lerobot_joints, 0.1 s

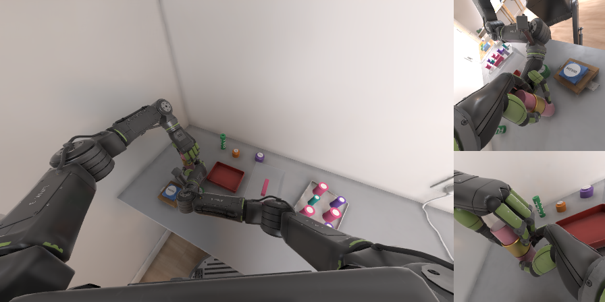R joints 36 -8 -81 69 -33 -77 163, 517 146 53, 69 54 -48, 61 -79 -2, 39, tips 16 20 124, 24 74 126, 7 73 125, -10 43 56, -22 42 51. L joints 73 22 -79 47 110 -96 -112, 520 153 109, 1 -1 -100, 72 69 0, 44, tips 16 -14 125, 21 -73 126, 4 -73 126, -12 -73 121, -28 -75 110. Torso joints 453. Base. Head -3 50. Camera 101 -3 639, 65 -4 -76, -6 -100 0
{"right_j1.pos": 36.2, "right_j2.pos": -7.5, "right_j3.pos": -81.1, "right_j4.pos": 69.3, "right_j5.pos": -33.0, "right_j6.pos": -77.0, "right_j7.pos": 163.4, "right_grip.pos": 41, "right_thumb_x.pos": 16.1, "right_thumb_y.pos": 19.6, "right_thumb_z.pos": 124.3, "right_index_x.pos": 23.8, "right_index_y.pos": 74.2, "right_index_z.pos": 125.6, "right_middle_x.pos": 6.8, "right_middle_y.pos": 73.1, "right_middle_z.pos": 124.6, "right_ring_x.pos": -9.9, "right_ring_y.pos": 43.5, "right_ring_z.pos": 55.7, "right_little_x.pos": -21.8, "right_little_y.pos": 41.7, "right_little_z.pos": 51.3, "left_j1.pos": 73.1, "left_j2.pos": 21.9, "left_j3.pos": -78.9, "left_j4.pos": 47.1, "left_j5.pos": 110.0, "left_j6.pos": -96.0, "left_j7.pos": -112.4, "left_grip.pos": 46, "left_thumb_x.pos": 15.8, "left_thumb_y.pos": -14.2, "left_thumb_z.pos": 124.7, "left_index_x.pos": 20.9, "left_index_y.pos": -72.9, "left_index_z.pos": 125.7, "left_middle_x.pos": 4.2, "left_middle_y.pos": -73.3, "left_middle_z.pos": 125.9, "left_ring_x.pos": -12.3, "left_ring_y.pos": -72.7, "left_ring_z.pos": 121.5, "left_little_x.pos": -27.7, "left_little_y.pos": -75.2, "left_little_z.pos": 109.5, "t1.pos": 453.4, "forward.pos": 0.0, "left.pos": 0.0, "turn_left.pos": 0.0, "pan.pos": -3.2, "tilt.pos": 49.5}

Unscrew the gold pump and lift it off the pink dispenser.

{"right_j1.pos": 36.1, "right_j2.pos": -7.7, "right_j3.pos": -81.2, "right_j4.pos": 68.9, "right_j5.pos": -32.9, "right_j6.pos": -76.8, "right_j7.pos": 163.5, "right_grip.pos": 25, "right_thumb_x.pos": 18.8, "right_thumb_y.pos": 58.4, "right_thumb_z.pos": 110.1, "right_index_x.pos": 21.4, "right_index_y.pos": 51.4, "right_index_z.pos": 119.5, "right_middle_x.pos": 6.0, "right_middle_y.pos": 55.2, "right_middle_z.pos": 118.6, "right_ring_x.pos": -10.0, "right_ring_y.pos": 43.7, "right_ring_z.pos": 55.5, "right_little_x.pos": -21.5, "right_little_y.pos": 41.7, "right_little_z.pos": 51.4, "left_j1.pos": 71.7, "left_j2.pos": 25.8, "left_j3.pos": -77.2, "left_j4.pos": 53.2, "left_j5.pos": 110.3, "left_j6.pos": -90.1, "left_j7.pos": -102.1, "left_grip.pos": 29, "left_thumb_x.pos": 15.9, "left_thumb_y.pos": -32.2, "left_thumb_z.pos": 121.7, "left_index_x.pos": 20.9, "left_index_y.pos": -66.9, "left_index_z.pos": 123.7, "left_middle_x.pos": 4.3, "left_middle_y.pos": -72.3, "left_middle_z.pos": 123.9, "left_ring_x.pos": -12.3, "left_ring_y.pos": -71.0, "left_ring_z.pos": 121.4, "left_little_x.pos": -27.7, "left_little_y.pos": -73.1, "left_little_z.pos": 109.3, "t1.pos": 453.3, "forward.pos": 0.0, "left.pos": 0.0, "turn_left.pos": 0.0, "pan.pos": -3.1, "tilt.pos": 49.5}
